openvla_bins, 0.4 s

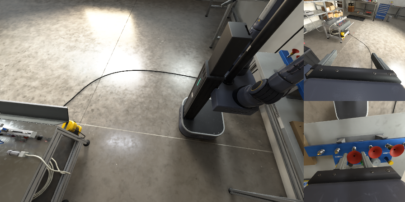R 992 -188 781, 0 50 87, 14 -86 49, 43. L 488 -727 920, -89 37 26, -22 -85 48, 110. Base. Camera 735, 0 -50 -87

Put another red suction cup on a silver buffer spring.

128 129 129 128 128 128 69 128 128 128 128 128 128 255 128 128 128
